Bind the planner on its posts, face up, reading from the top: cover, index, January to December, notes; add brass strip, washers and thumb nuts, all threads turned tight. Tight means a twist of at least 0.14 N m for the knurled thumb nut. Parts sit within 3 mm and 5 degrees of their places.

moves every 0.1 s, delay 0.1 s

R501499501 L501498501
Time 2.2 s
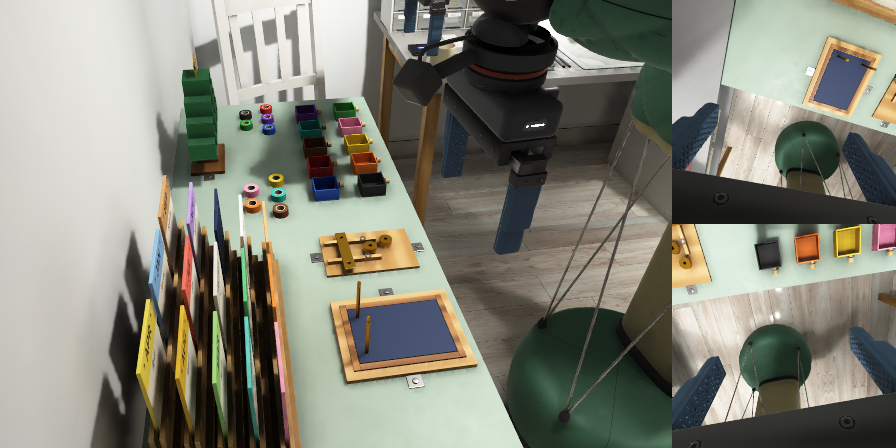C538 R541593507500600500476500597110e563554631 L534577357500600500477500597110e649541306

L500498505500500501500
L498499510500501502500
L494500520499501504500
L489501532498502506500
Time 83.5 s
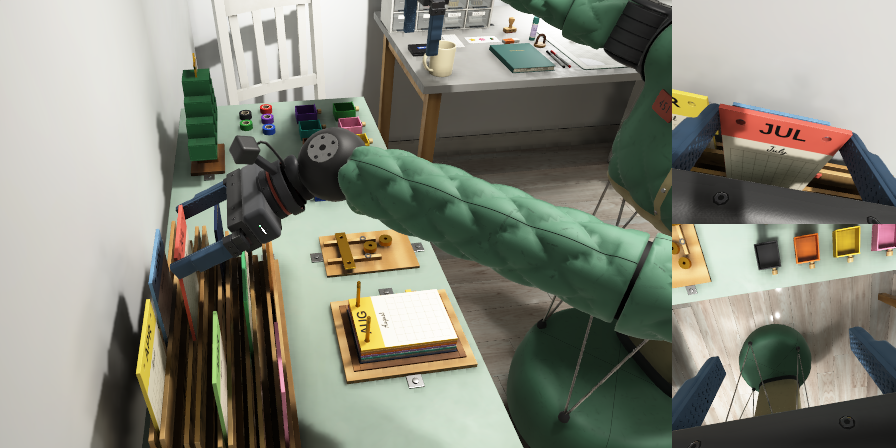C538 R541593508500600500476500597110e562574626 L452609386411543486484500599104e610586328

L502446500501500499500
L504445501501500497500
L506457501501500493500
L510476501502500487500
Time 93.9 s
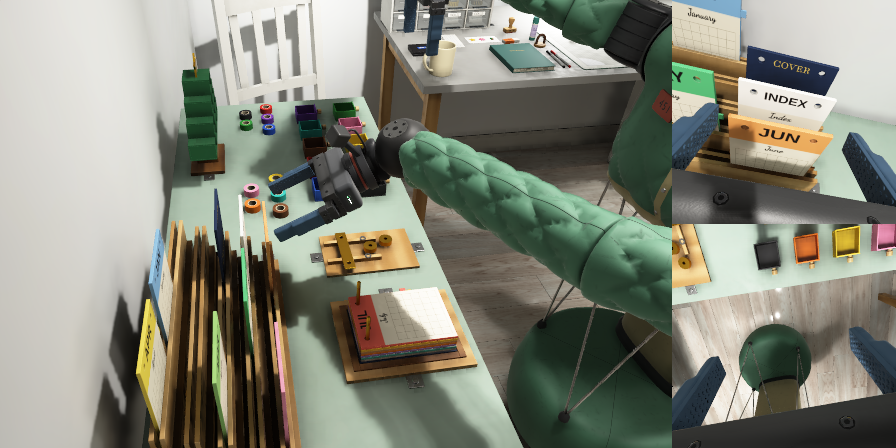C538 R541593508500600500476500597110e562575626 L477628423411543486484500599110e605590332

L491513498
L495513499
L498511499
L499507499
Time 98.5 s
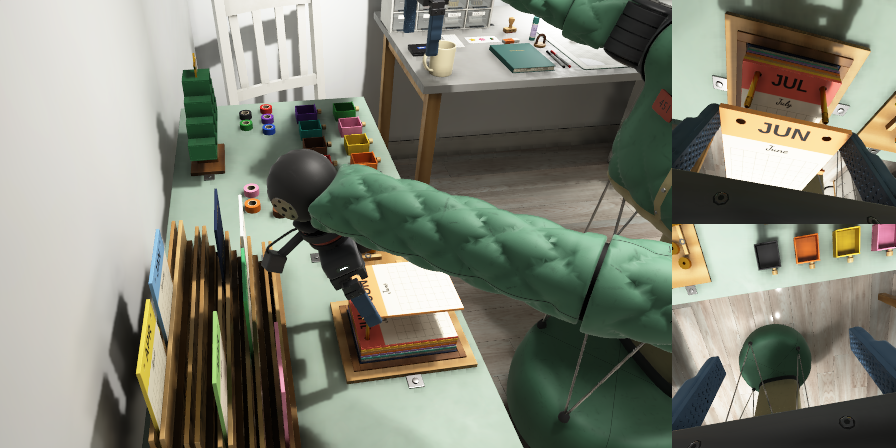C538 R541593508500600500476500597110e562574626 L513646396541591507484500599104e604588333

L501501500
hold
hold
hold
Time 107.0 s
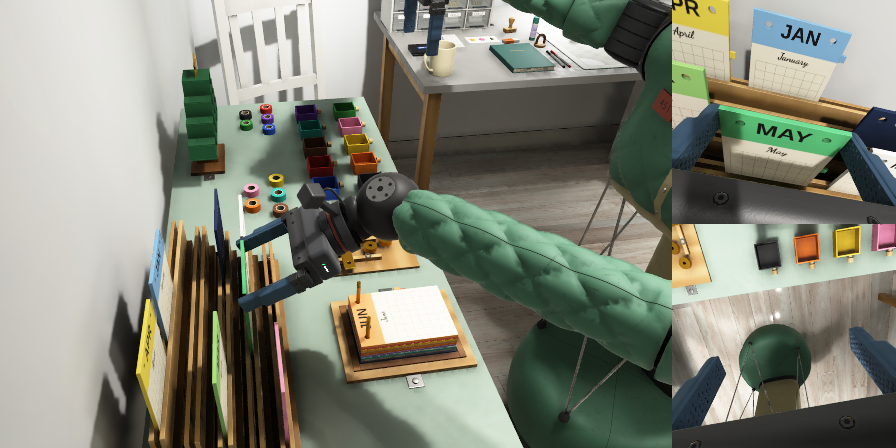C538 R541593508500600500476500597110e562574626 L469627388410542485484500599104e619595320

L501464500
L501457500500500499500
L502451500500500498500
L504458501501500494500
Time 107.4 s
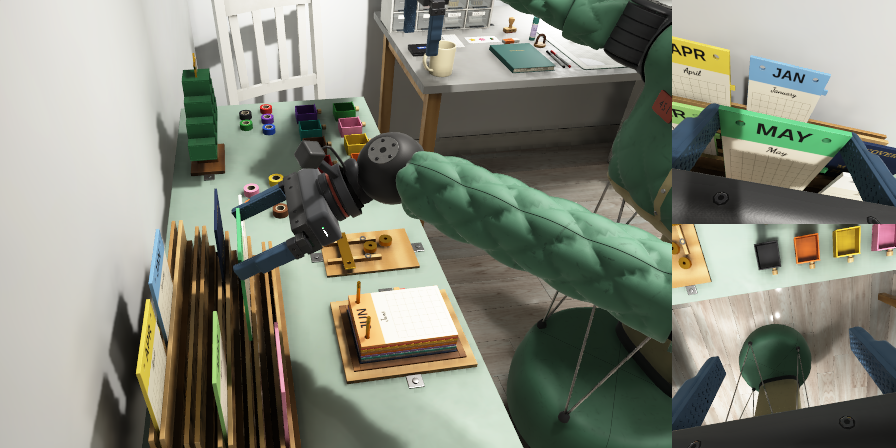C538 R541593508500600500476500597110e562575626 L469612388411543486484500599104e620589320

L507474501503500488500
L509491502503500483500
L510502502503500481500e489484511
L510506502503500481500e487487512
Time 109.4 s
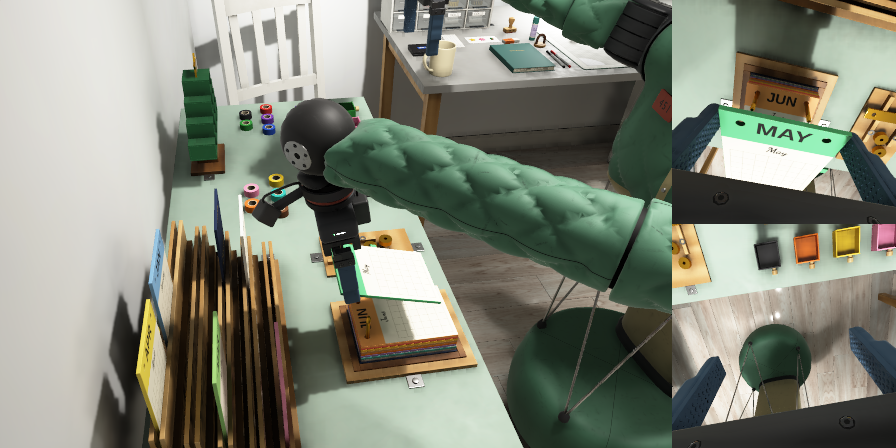C538 R541593508500600500476500597110e562574626 L506634395520598503484500599104e607580331

L519525503503500484500
L513524502502500487500
L506519501501500492500
L502510501501500496500
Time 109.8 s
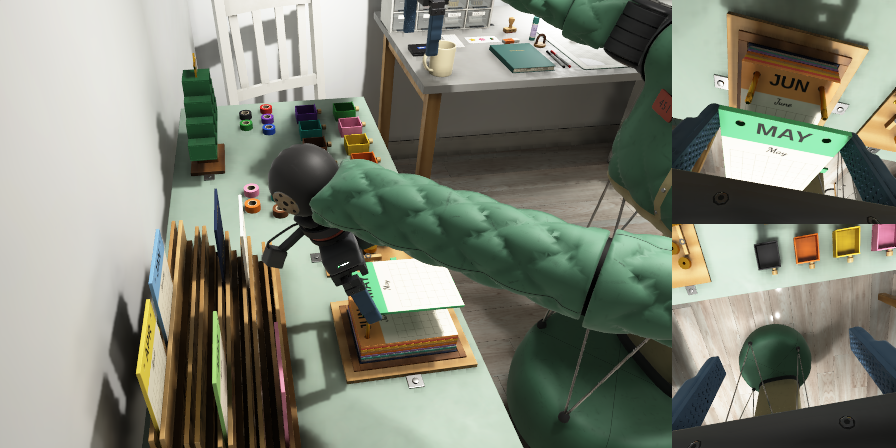C538 R541593508500600500476500597110e562574626 L513645396540591506484500599104e604587333

L501503500
hold
hold
L501500500
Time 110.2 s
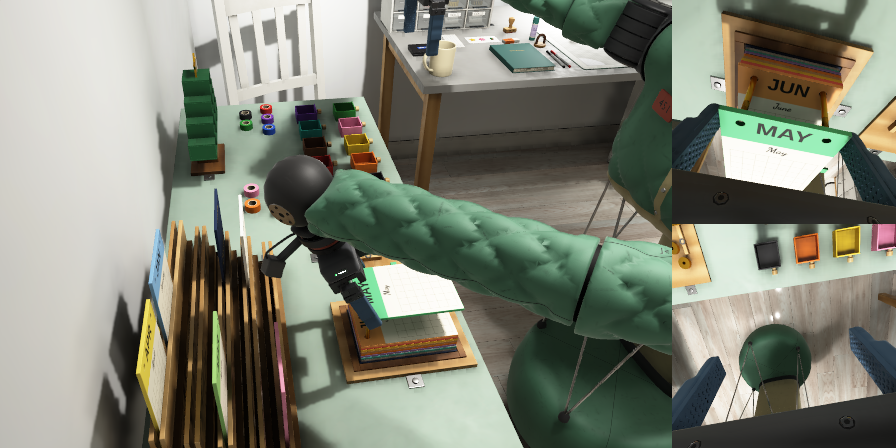C538 R541593508500600500476500597110e562574626 L513646396542591507484500599104e603589334

L501502500
L502504500
L502504499
L501503499
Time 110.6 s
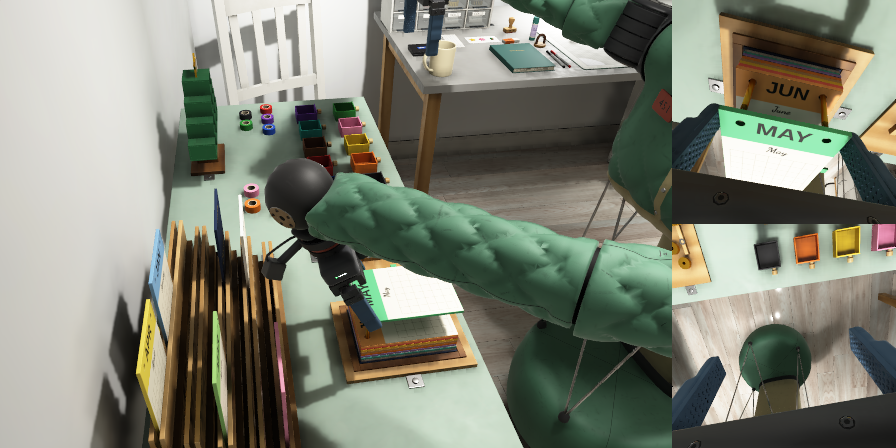C538 R541593508500600500476500597110e562574626 L513648397542591507484500599104e603589334

L501503500
L501503500e494501506
Le494500506
hold
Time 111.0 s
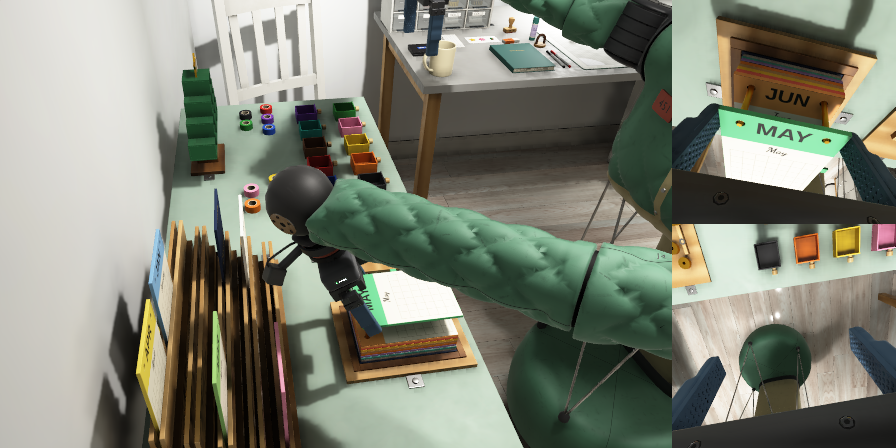C538 R541593508500600500476500597110e562575626 L513650396542591507484500599104e603589334

hold
L501502500
L501506500
L501511500
L501514500
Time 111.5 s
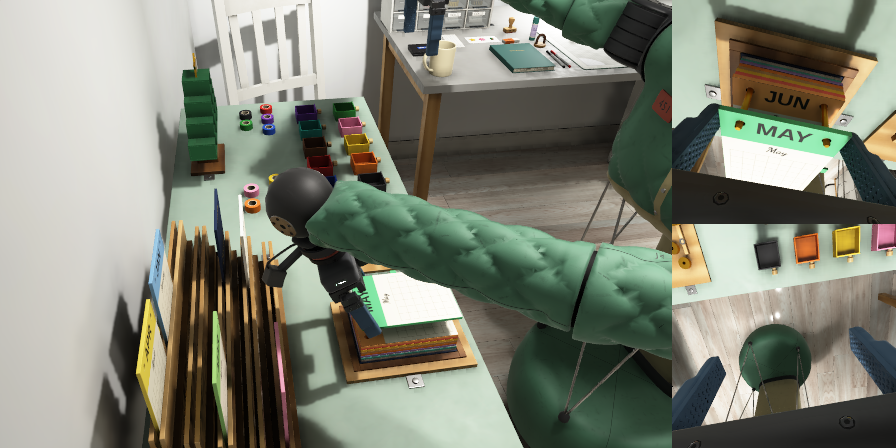C538 R541593508500600500476500597110e562574626 L513652397542591507484500599104e603590334

L502512499
L502508499
hold
hold
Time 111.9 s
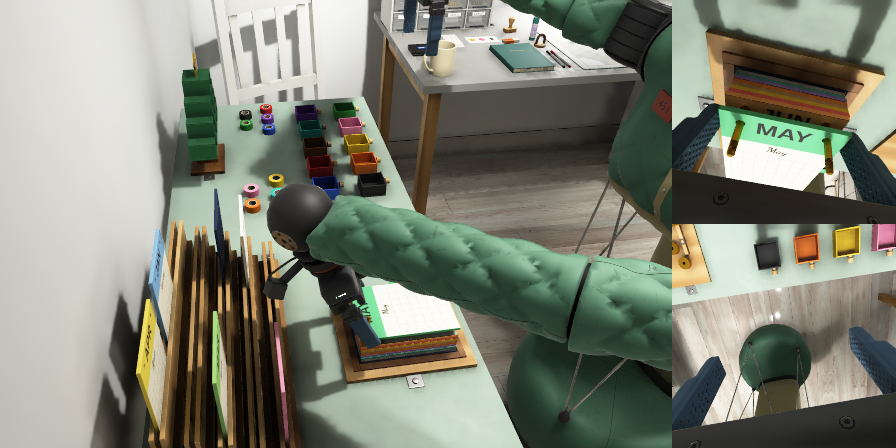C538 R541593508500600500476500597110e562574626 L513657396542591507484500599104e603593334

hold
L501499500500500500510
hold
hold
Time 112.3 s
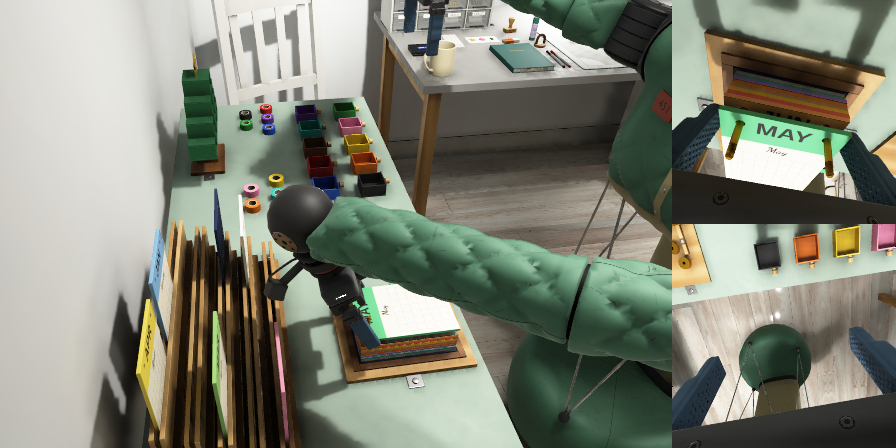C538 R541593508500600500476500597110e562574626 L513657396542591507484500599110e603593334

hold
L501495500
L501489500499500501500
L501478500499500504500
L501466499499500510500
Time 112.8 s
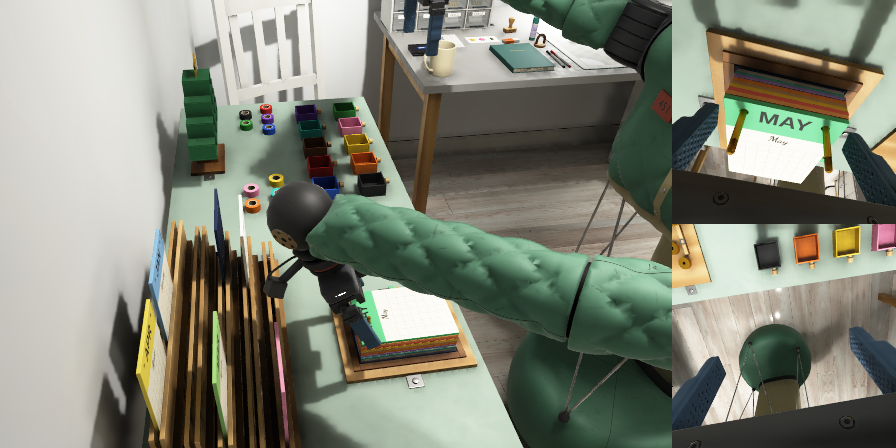C538 R541593508500600500476500597110e562574626 L513656396541591506484500599110e603592334

L496461496498500515500
L489465490497500518500e511482493
L482473485496500519500
L477480482496500518500
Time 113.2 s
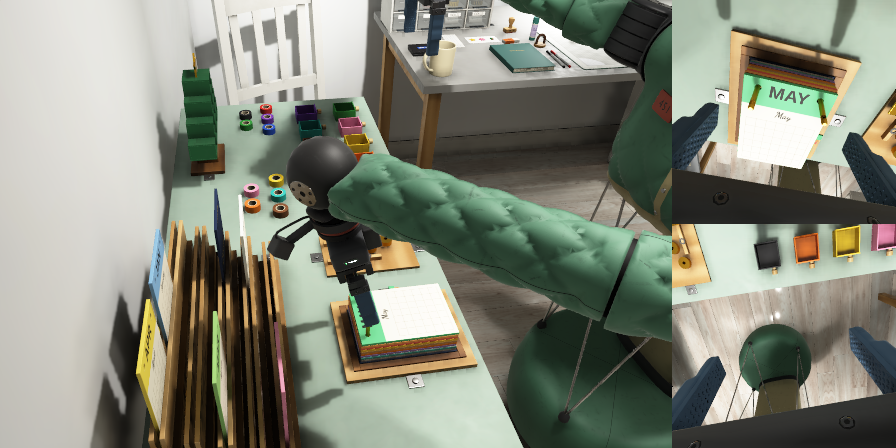C538 R541593508500600500476500597110e562574626 L511642395523597504484500599110e609584329

L473484480497500519500
L472487479497500519500
L472486478497500520500
L473485479497500519500
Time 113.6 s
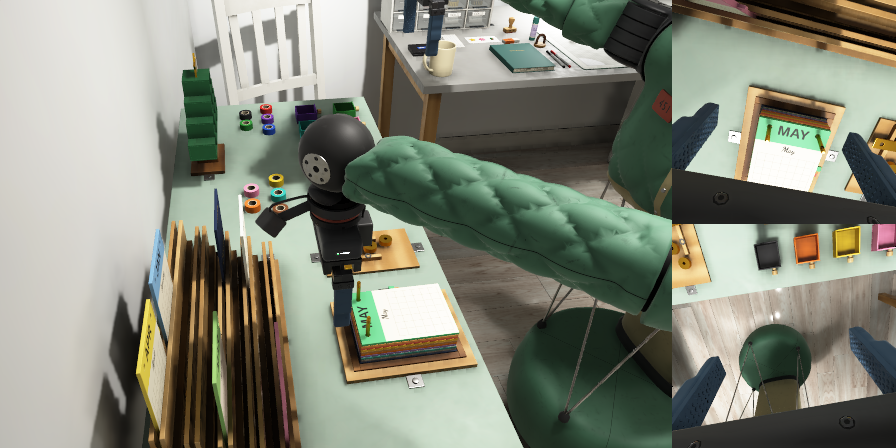C538 R541593508500600500476500597110e562575626 L499635387496600499484500599110e613581326

L473485479497500519500
L473485479496500519500e506500496
L472485478496500520500
L473484479497500520500
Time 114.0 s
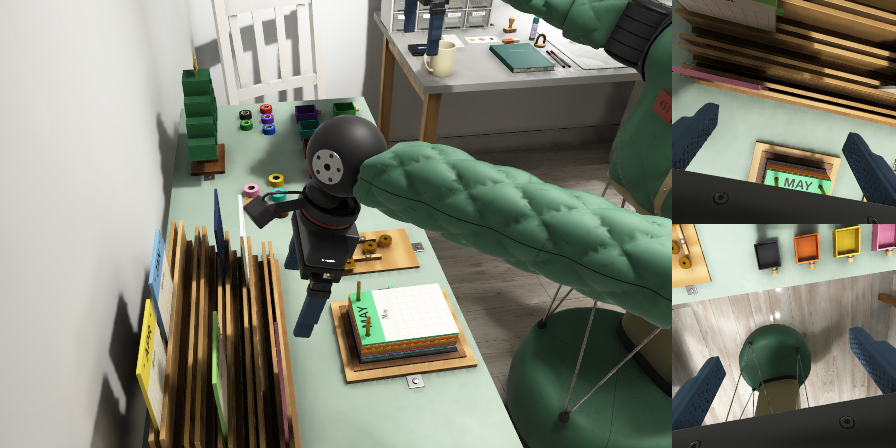C538 R541593508500600500476500597110e562574626 L487629377468595495484500599110e618581323

L473485479497500520500
L473483478496500520500
L474483479496500519500
L473483479497500519500
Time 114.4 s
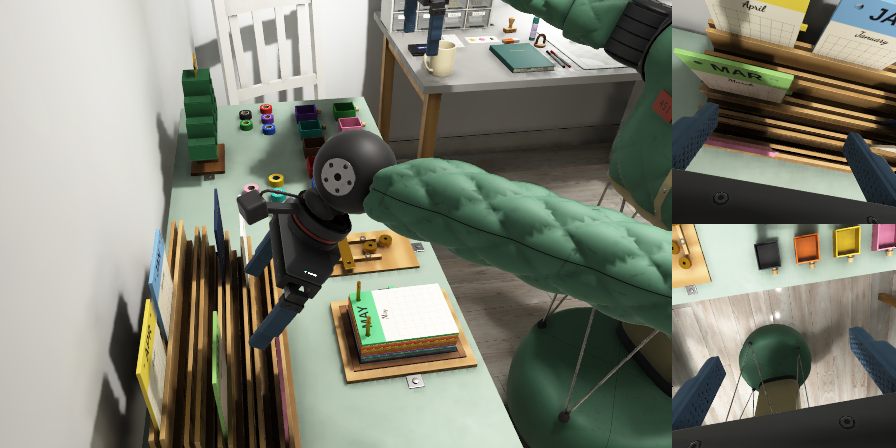C538 R541593507500600500476500597110e562574626 L475623368443581491484500599110e621582320

L474484480497500519500
L475484480497500520500
L475483479497500520500
L477483480497500518500
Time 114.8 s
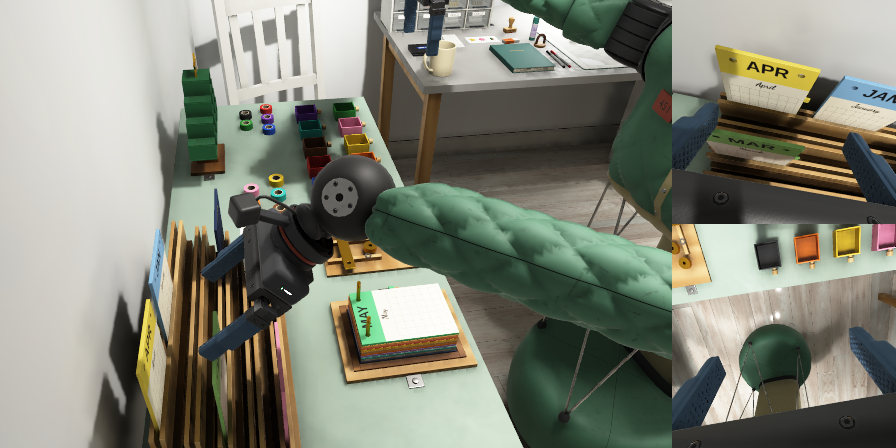C538 R541593507500600500476500597110e562574626 L463616360423562488484500599110e623586318

L482486486497500514500
L489490491498500510500
L494495496499500506500
hold
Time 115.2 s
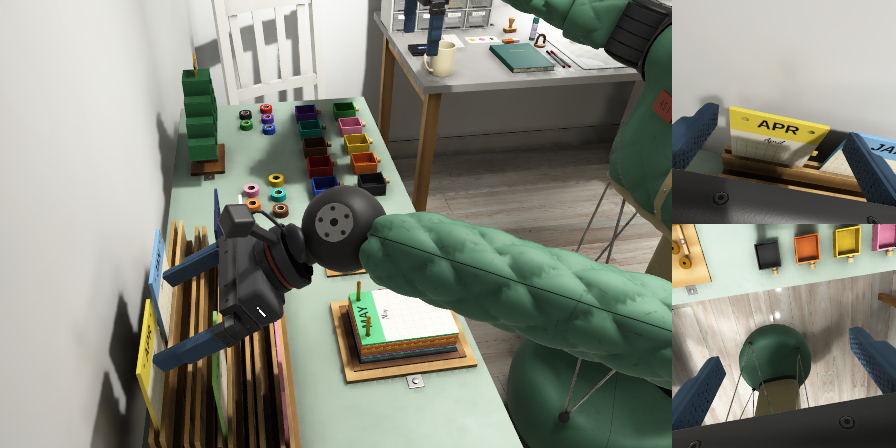C538 R541593507500600500476500597110e562574626 L454611353411544486485500599110e623590317

hold
hold
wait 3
L501497501
hold
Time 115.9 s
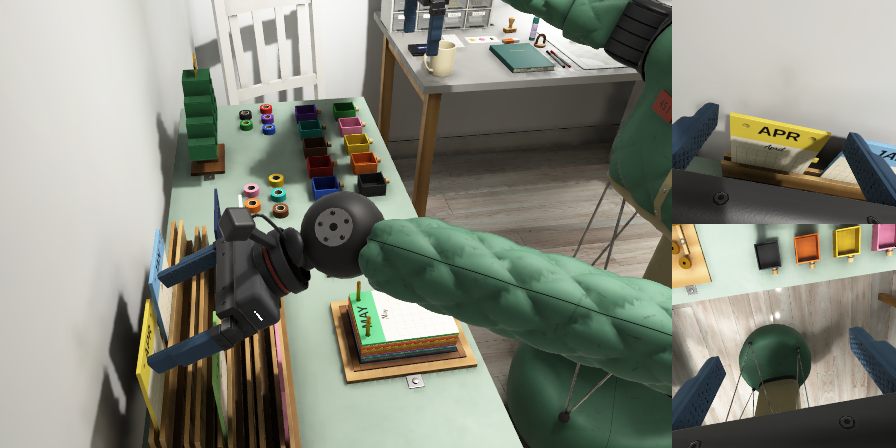C538 R541593507500600500476500597110e562574626 L454611353410542486484500599110e623591317

L501498501
hold
hold
L498500500e491500506
L495502500
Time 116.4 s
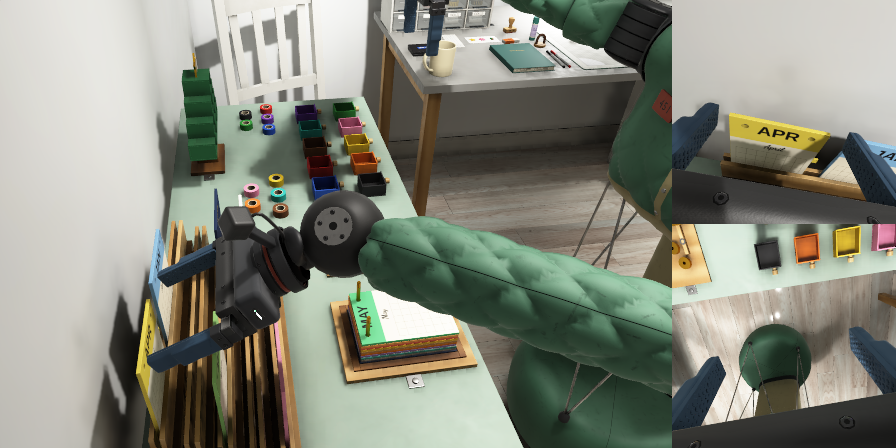C538 R541593507500600500476500597110e562574626 L453611353410542486484500599110e623591318

L492506499
L491512498
L492514499
L494514500
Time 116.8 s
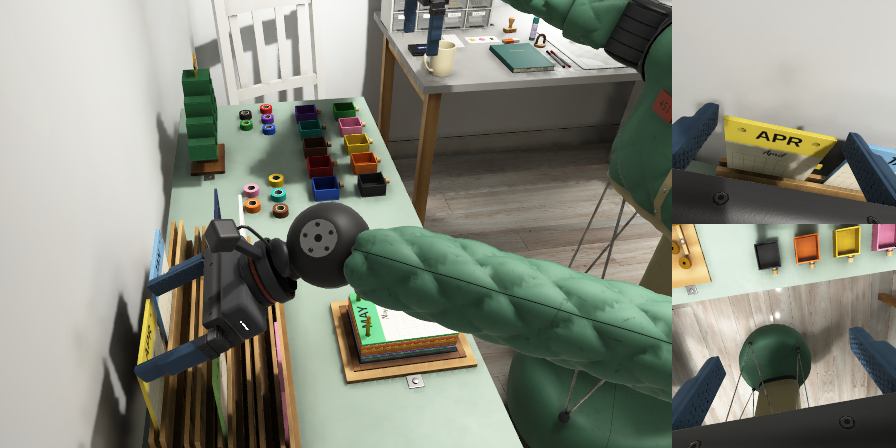C538 R541593507500600500476500597110e562574626 L450615352410542486484500599110e620592319

L497512500
L499507500
L501502500
hold
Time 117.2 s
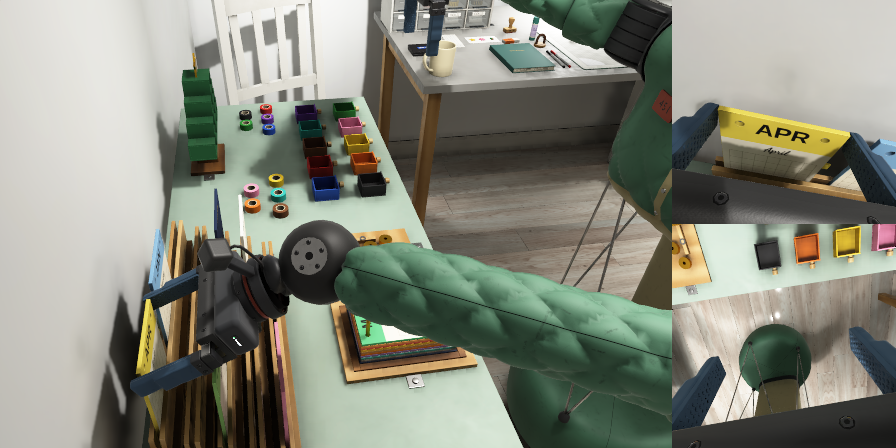C538 R541593507500600500476500597110e562574626 L448620352410542486484500599110e618594320

hold
hold
L501498501500500500490
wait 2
L501499500
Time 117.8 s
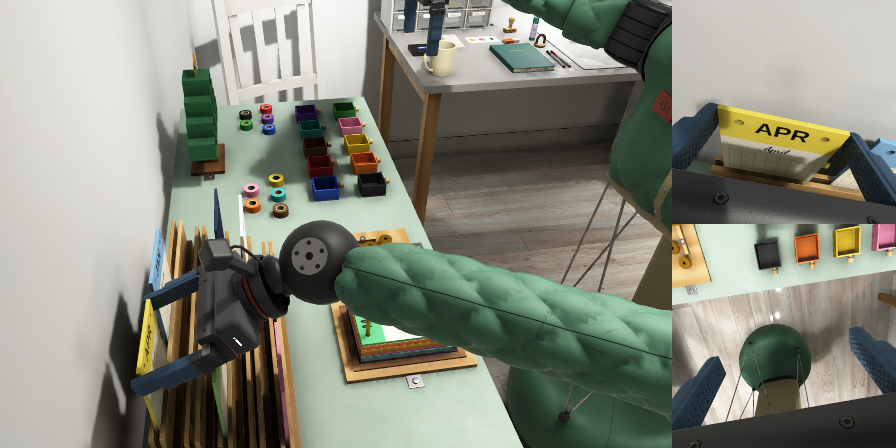C538 R541593507500600500476500597110e562574626 L448620352410542486484500599104e618595320

L501495500
L501489500
L501481501
L501476501
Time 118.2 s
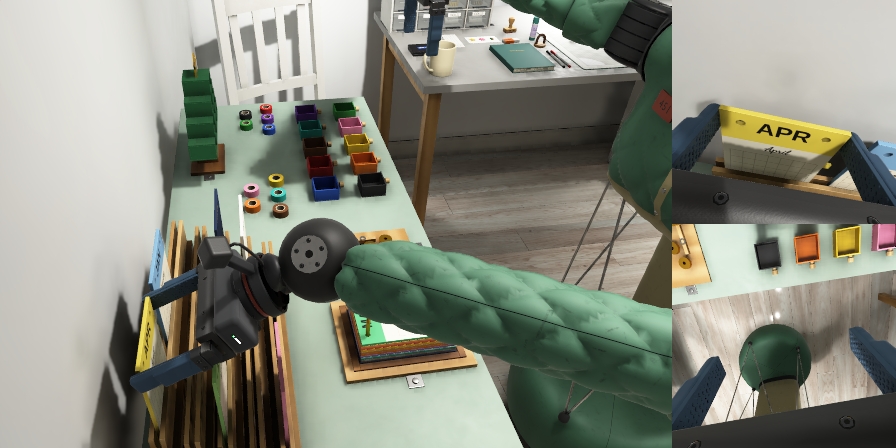C538 R541593507500600500476500597110e562574626 L448618352410542486484500599104e618594320

L501470501
L501463501
L502454500
L502447500e492477509
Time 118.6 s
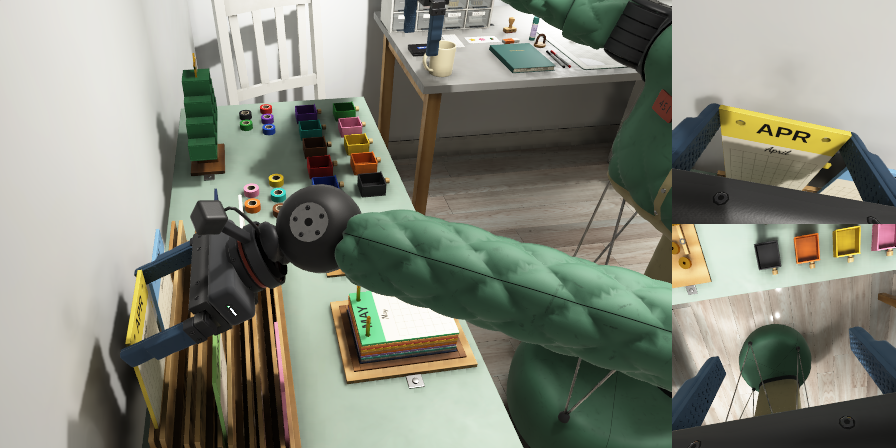C538 R541593507500600500476500597110e562574626 L448606352410542486484500599104e618589321

L503446502500500498500
L504446504501500495500
L507459507502500490500
L511481509502500485500
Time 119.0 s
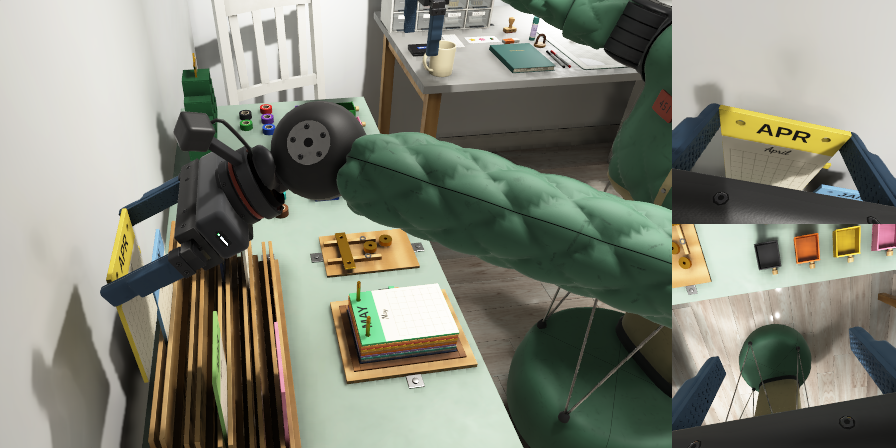C538 R541593507500600500476500597110e562574626 L449584352412545486484500599104e618577323

L514496509503499482500
L515502510504499481500
L516503511504500480500
L516503511503500481500
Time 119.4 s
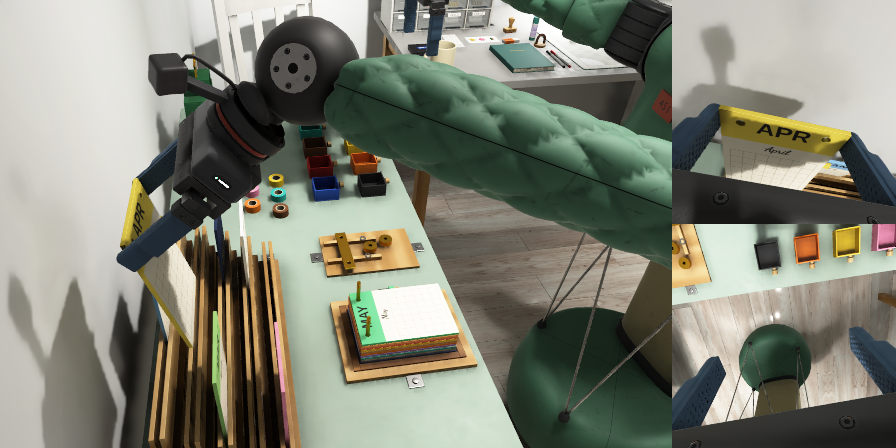C538 R541593508500600500476500597110e562574626 L454581356426566488484500599104e614569328

L519506513503500481500
L522512514503500481500
L525519517503500481500
L530526519503500481500
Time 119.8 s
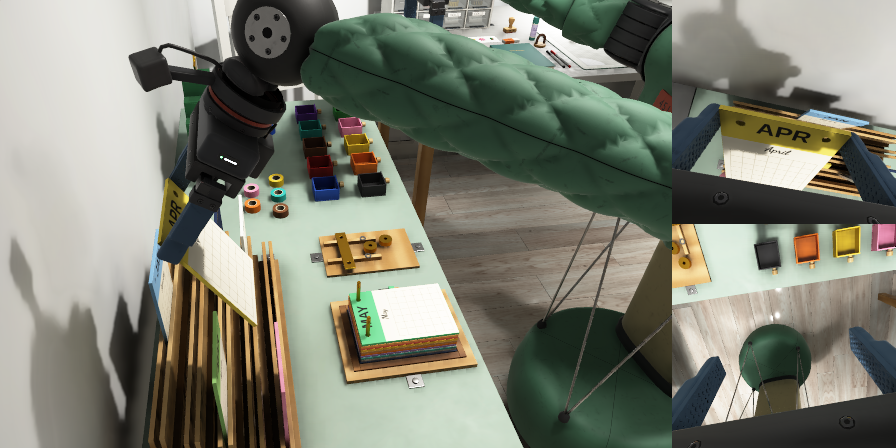C538 R541593508500600500476500597110e562574626 L461584362448585492484500599104e610566333

L533533523504500481500
L535536524504499482500
L537539525503500482500e492512503
L537539524503500483500e491512503
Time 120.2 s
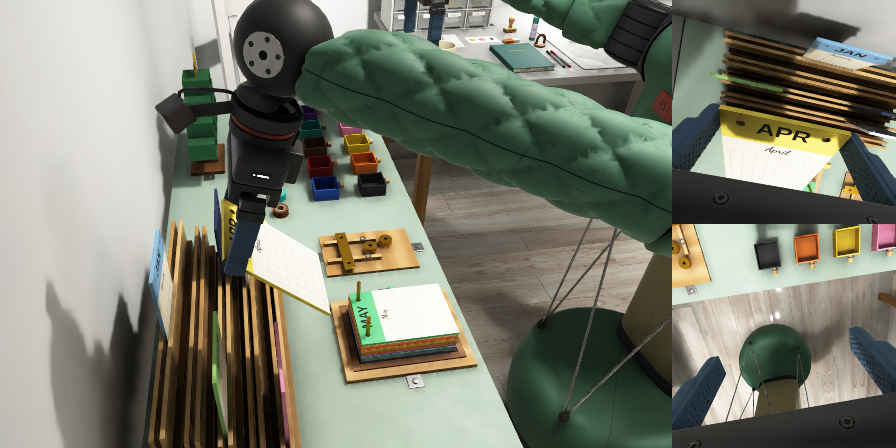C538 R541593508500600500476500597110e562574626 L475598371473596496484500599104e609568334

L537540525503500482500e492516503
L537540525503500482500e490518504
L536539525503500483500
L536538525503499483500
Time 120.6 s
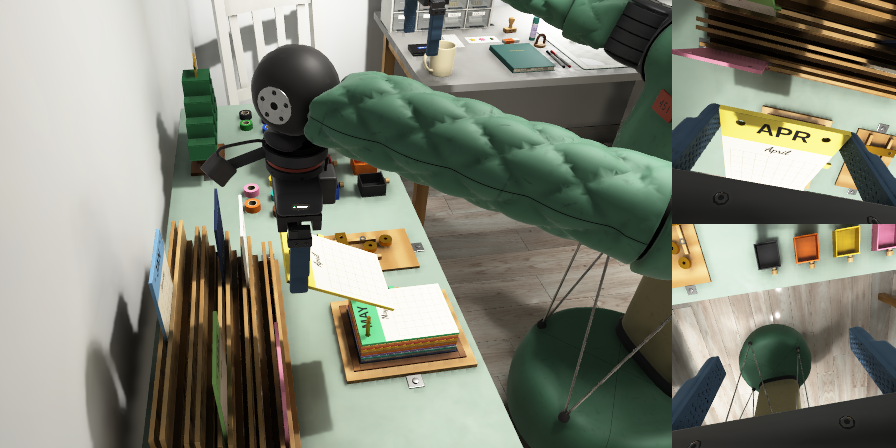C538 R541593508500600500476500597110e562574626 L490615381498600499484500599104e608572333

L537538524503499482500
L536538524504500483500
L533538523504500483500e488524506
L526537518503500485500e487522508
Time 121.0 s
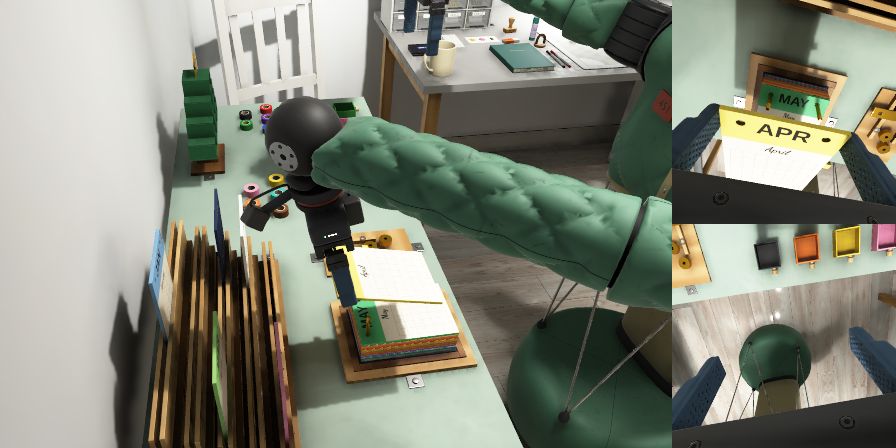C538 R541593508500600500476500597110e562574626 L505631392524597504484500599104e606580332

L518533512502500488500e487520509
L508523505501500493500
L503513501501499496500
hold
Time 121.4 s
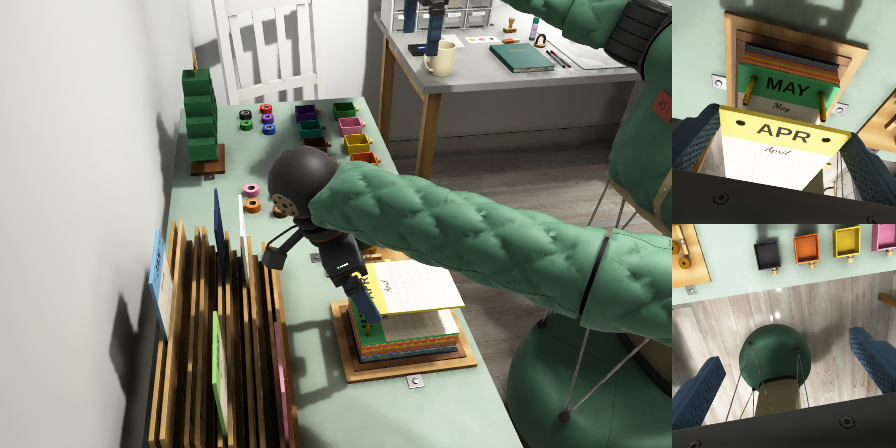C538 R541593508500600500476500597110e562574626 L513645397540591506484500599104e603587334

L501499499500500500500
hold
hold
hold
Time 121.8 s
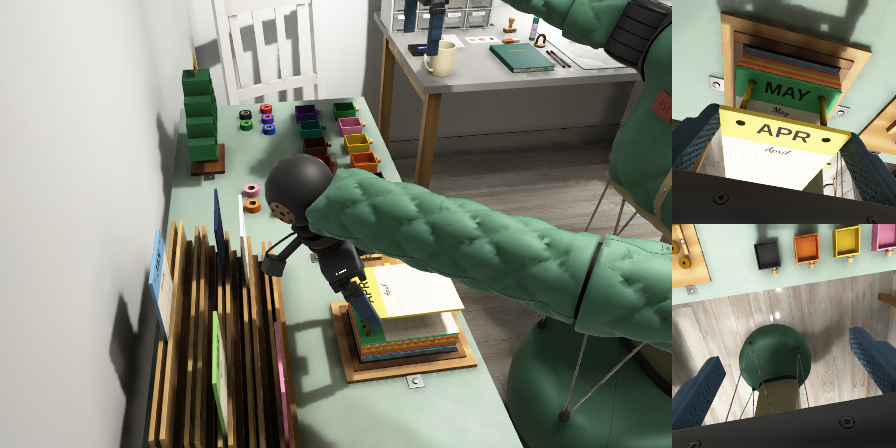C538 R541593508500600500476500597110e562574626 L513647397541591507484500599104e603588334

hold
L501499499
hold
L501499499
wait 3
L502500500
L501502500
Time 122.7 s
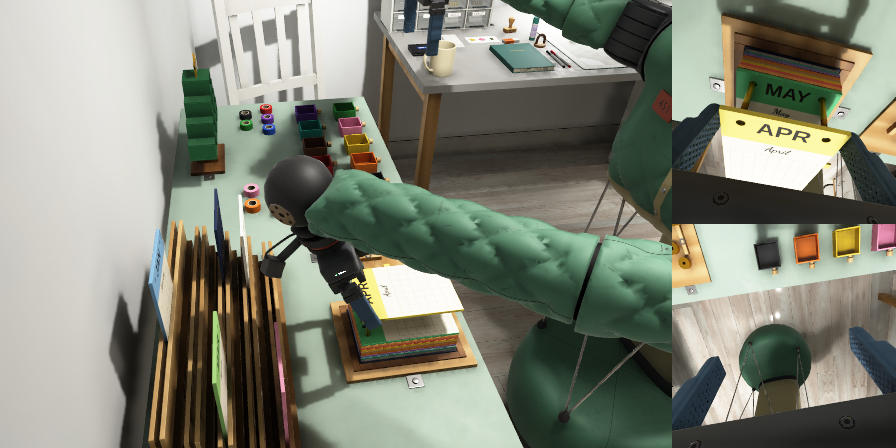C538 R541593508500600500476500597110e562574626 L513647397541591507484500599104e603588334

L501503499
L501503499
L501504500
L501504500
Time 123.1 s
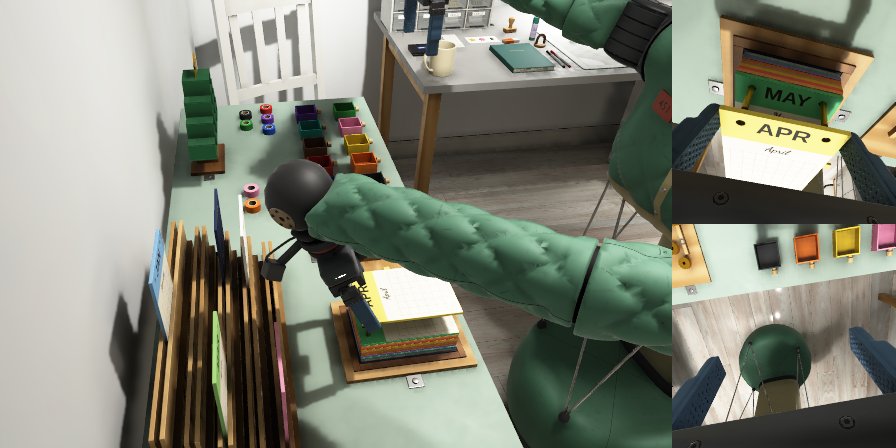C538 R541593508500600500476500597110e562574626 L513649396541591507484500599104e603589334

hold
hold
hold
hold
L501501500
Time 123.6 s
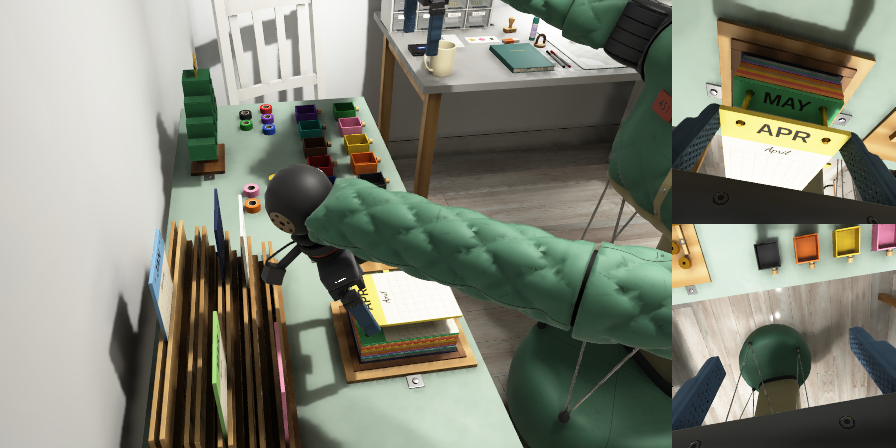C538 R541593508500600500476500597110e562574626 L513650396541591507484500599104e603590334

L501505500
L502510500
L502513499
L501511499
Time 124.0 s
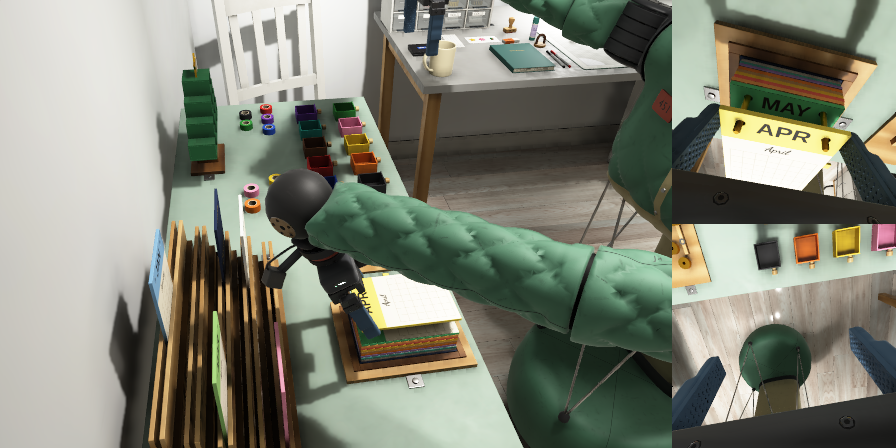C538 R541593508500600500476500597110e562574626 L513653397541591507484500599104e603591334

L501506500
L502502500
L502500500
hold
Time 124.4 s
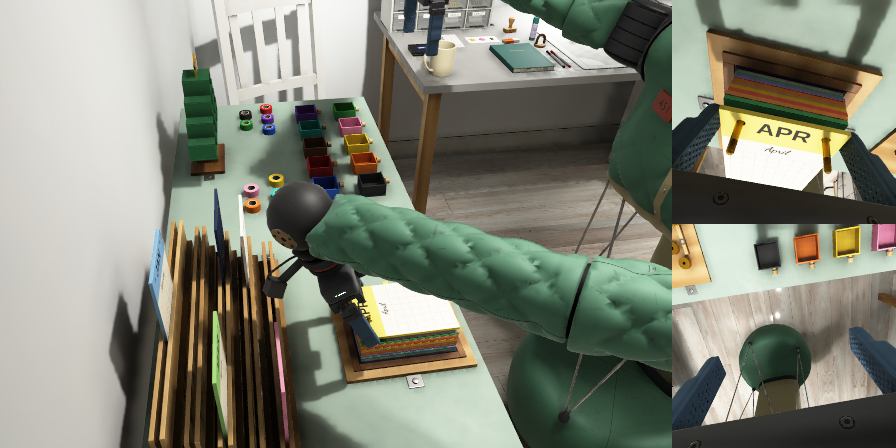C538 R541593508500600500476500597110e562574626 L513656396541591507484500599104e603593334

L501498500500500499500
hold
hold
L501499500500500500510
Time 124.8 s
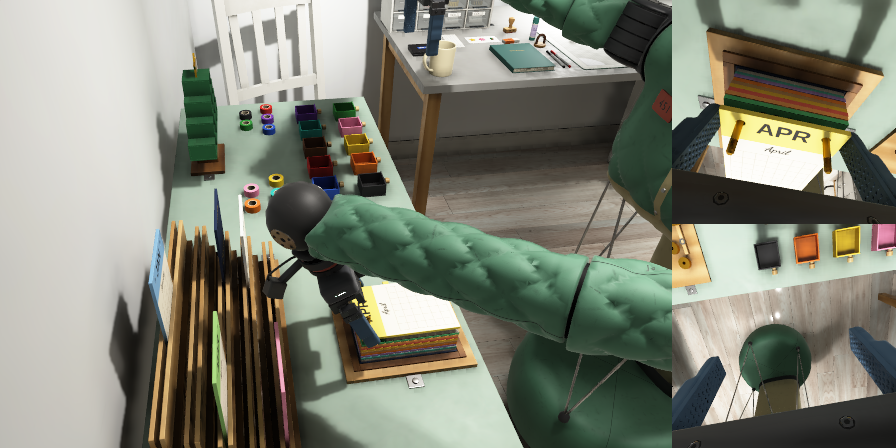C538 R541593508500600500476500597110e562574626 L513656396542590507484500599104e602593334

hold
hold
hold
L501498499
L501492499500500501500
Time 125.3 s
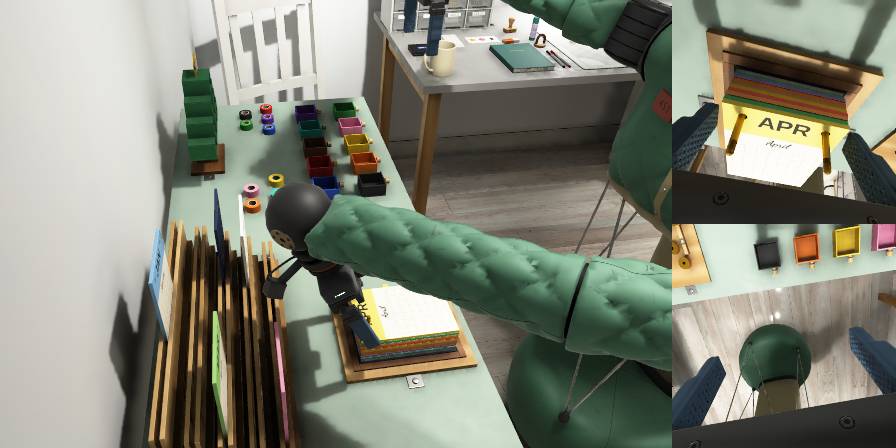C538 R541593508500600500476500597110e562574626 L513657397542590507484500599110e602593334

L501485500500500502500
L501474500499500507500e504488498
L500467499498500513500e510482493
L496466494497500517500
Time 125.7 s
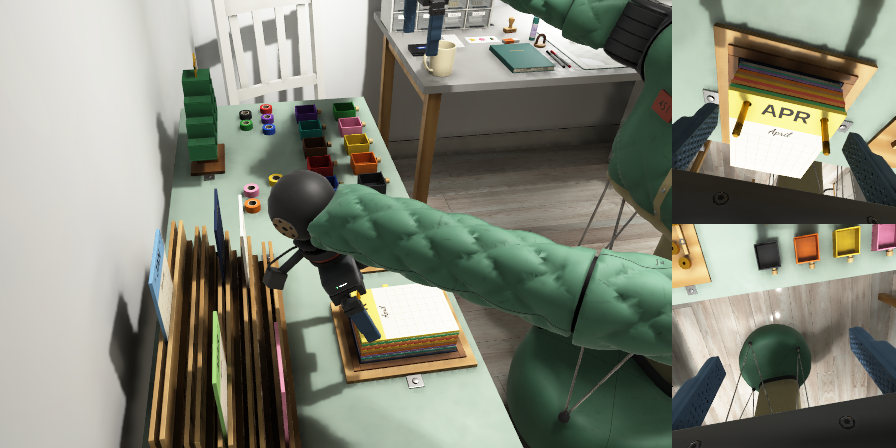C538 R541593508500600500476500597110e562574626 L513651396538592506483500599110e604590333

L492473489497500518500
L487481486497500519500
L483486483497500519500
L481488481497500519500
